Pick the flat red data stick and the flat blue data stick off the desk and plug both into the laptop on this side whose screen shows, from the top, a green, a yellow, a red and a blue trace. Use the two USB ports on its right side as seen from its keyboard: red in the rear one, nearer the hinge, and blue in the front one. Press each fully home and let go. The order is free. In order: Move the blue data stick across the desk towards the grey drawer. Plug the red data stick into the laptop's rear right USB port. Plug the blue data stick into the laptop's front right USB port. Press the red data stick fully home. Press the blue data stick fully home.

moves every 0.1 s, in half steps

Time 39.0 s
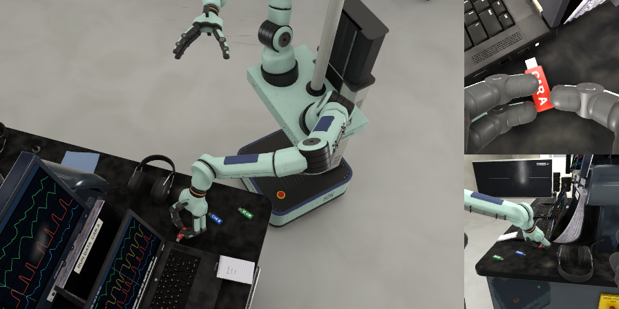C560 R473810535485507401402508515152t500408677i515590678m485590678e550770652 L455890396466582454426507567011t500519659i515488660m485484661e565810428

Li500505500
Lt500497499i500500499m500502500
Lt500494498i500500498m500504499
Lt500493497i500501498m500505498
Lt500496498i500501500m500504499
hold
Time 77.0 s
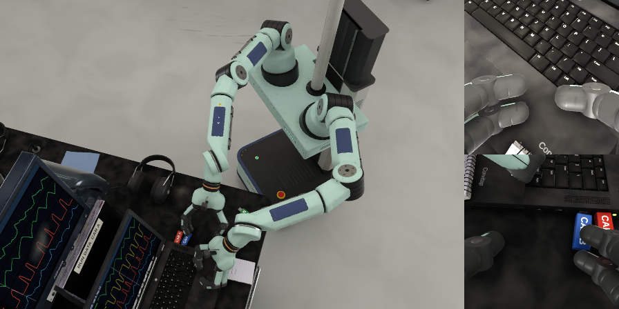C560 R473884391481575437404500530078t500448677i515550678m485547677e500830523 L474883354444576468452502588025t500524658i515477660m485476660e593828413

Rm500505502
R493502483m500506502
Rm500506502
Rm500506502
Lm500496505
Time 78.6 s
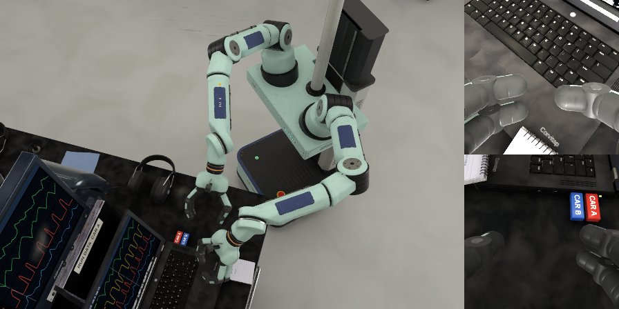C560 R477876405481574435404500528080t500448677i515550678m485551678e494809538 L478870356444577469452500588026t500524658i515477660m485476662e597819416

R512456534 L556432536
R510466526 L558446538
R505476519 L553460533e552466523
R501488510 L540472524
L527482515
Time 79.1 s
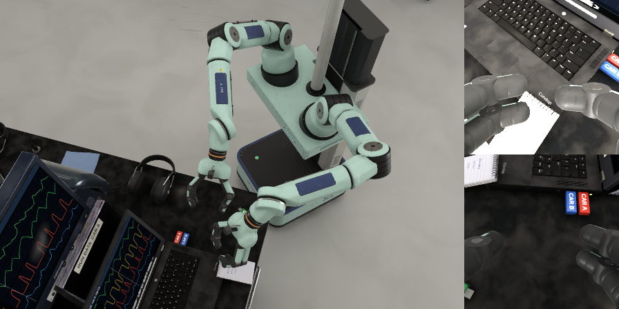C560 R479868412481574436404500528080t500448677i515550678m485551678e493802544 L491856364444576469452500588025t500524658i515477660m485477660e611807423

L515490510
hold
hold
hold
hold
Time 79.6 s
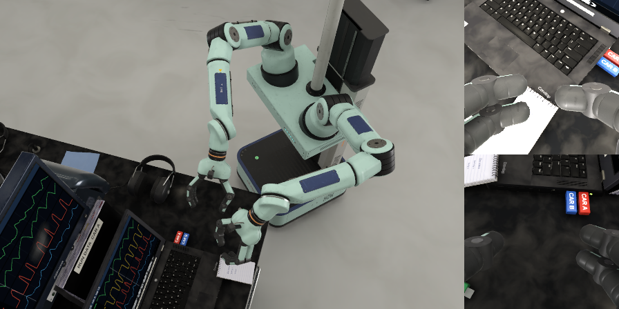C560 R479868412481574436404500528080t500448677i515550678m485551678e493802544 L493855366444577469452500588025t500524658i515477660m485477660e613806424

hold
hold
hold
hold
hold
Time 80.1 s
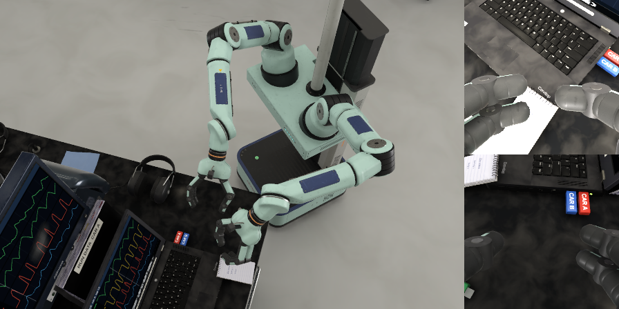C560 R479868412481574436404500528080t500448677i515550678m485551678e493802544 L493855366444577469452500588025t500524658i515477660m485477660e613806424

hold
hold
hold
hold
hold
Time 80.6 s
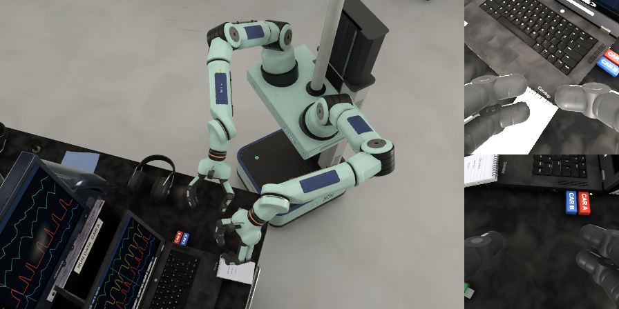C560 R479868412481574436404500528080t500448677i515550678m485551678e493802544 L493855366444577469452500588025t500524658i515477660m485477660e613806424

done
